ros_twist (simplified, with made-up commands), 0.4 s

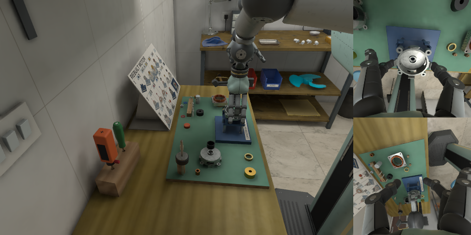R 420 -234 1080, 1 18 -98, -100 5 0, 48, tips 0 -34 145, 23 100 132, 0 32 146, -23 100 132. L 431 3 970, -1 -1 -100, 8 -100 1, 75, tips 0 49 145, 23 -84 143, 0 -44 147, -23 -78 145. Base. Camera 489 770 1459, 19 -79 -58, -98 -20 -4

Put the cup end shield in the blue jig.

right_twist: {linear: {x: 0.000, y: 0.000, z: 0.000}, angular: {x: 0.00, y: 0.00, z: 0.00}}
right_gripper: {position: 0.048}
right_thumb: {thumb_x: 0.000, thumb_y: 0.000, thumb_z: 0.000}
right_index: {index_x: 0.000, index_y: 0.000, index_z: 0.000}
right_middle: {middle_x: 0.000, middle_y: 0.000, middle_z: 0.000}
right_ring: {ring_x: 0.000, ring_y: 0.000, ring_z: 0.000}
left_twist: {linear: {x: 0.000, y: -0.001, z: -0.011}, angular: {x: 0.03, y: -0.01, z: 0.02}}
left_gripper: {position: 0.061}
left_thumb: {thumb_x: 0.000, thumb_y: 0.000, thumb_z: 0.000}
left_index: {index_x: 0.000, index_y: 0.000, index_z: 0.000}
left_middle: {middle_x: 0.000, middle_y: 0.000, middle_z: 0.000}
left_ring: {ring_x: 0.000, ring_y: 0.000, ring_z: 0.000}
cmd_vel: {linear: {x: 0.000, y: 0.000}, angular: {z: 0.000}}
